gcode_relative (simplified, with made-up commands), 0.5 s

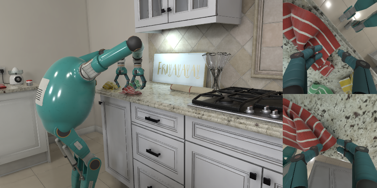R 424 -244 971, 0 -2 -100, 44 -90 1, 36, tips 0 -27 146, 12 25 147, -12 26 147. L 378 -86 972, 0 -1 -100, -71 70 -1, 39, tips 0 29 146, 12 -27 147, -12 -27 147. Base. Camera -571 -1621 1242, 58 79 -19, 80 -60 -3

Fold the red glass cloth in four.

T1 G91 G1 X-0.6 Y0.7 Z-5.9 A0.0 B0.0 C0.0 S35.9
T2 G91 G1 X-0.9 Y-0.8 Z-6.4 A0.0 B0.0 C0.0 S40.0
